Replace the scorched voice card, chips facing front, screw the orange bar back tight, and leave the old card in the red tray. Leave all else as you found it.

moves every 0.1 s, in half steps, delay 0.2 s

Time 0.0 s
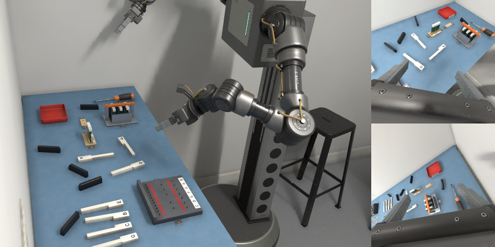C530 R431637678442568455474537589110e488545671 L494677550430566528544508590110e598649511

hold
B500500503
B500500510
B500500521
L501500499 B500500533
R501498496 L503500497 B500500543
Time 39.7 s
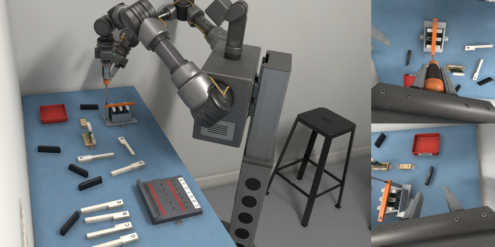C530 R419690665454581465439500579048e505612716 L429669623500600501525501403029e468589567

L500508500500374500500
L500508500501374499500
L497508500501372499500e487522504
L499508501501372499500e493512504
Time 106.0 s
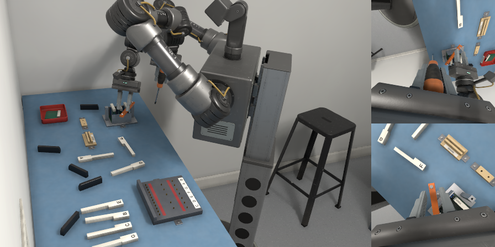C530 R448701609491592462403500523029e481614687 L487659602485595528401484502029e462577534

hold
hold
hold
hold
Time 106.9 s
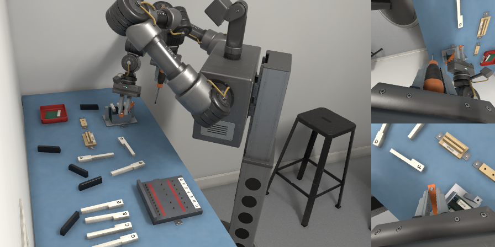C530 R448704608489591459404500528015e481617688 L487659602485595528401484502029e462577534

R466496517496540501500
R463500523500546500500
R462500527501550501500
R465498530501552501500
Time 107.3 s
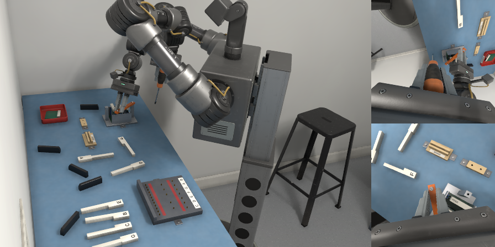C530 R442703610478588458412501547015e483619692 L487659602485595528401484502029e462577534

R468498533500552503500
R472498534499548501500e499488490
R476498533500546500500e499486490
R482498530500538500500
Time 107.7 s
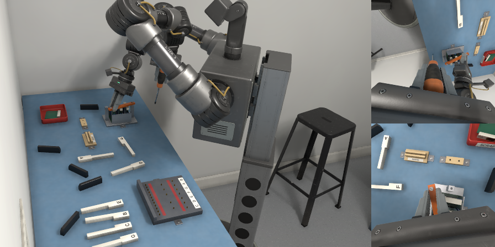C530 R435703616465588468433500574015e482619691 L487659602485595528401484502029e462577534

R486498525501532501500
R492498520501524501500
R496498513501516501500
R497498506
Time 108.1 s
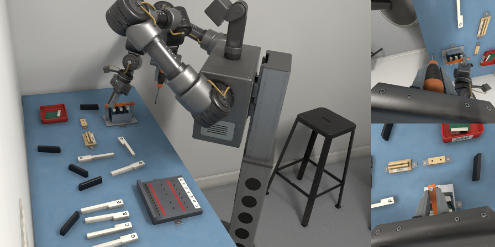C530 R431703622458588478455501590015e482617690 L487659602485595528401484502029e462577534

hold
hold
R500500500501500499500
hold
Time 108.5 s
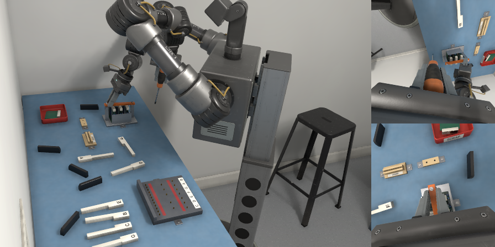C530 R430703624456588482462500592015e481617689 L487659602485595528401484502029e462577534

R500502500501500496500
R500502500
R500504500501500496500
R500504500503500494500
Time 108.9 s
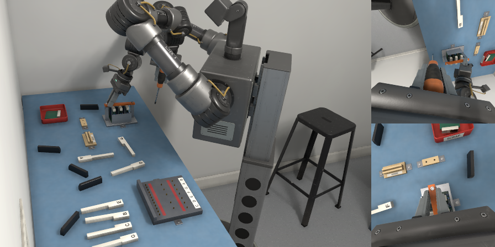C530 R430703624457589482462500593015e481617688 L487659602485595528401484502029e462577534

R500504500504500493500
R501504499503500494500
R501502499501500496500
hold
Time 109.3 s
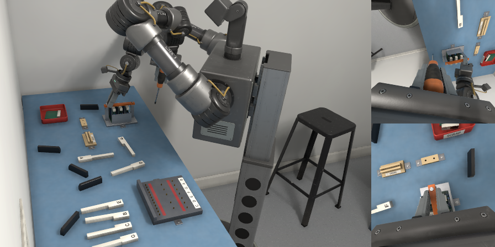C530 R430704624460590484462500593015e480617687 L487659602485595528401484502029e462577534

R501500501
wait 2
Le511488494
Le531466486
Le551450480
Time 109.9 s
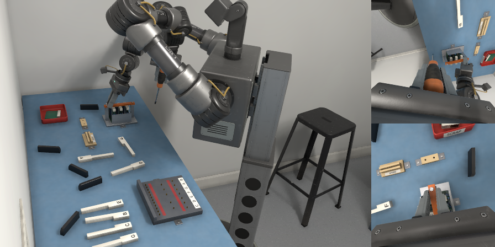C530 R430704624461591484462500593015e480617686 L487659602485595528401484502029e462577534

Le561444482
Le565446483
Le568450489
Le555462493
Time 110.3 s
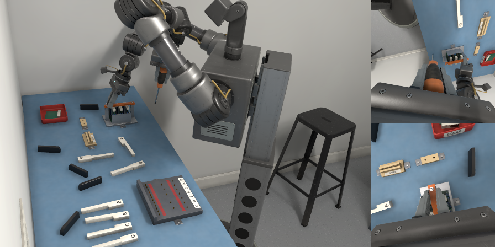C530 R430704624461591484462500593015e480617686 L487659602485595528401484502029e471569531

hold
hold
hold
R500500500501500499515
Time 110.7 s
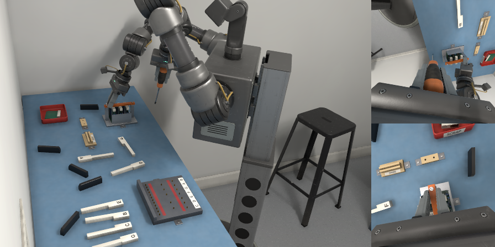C530 R430704624461591484462500593015e480617686 L487659602485595528401484502029e481562530

hold
hold
hold
hold
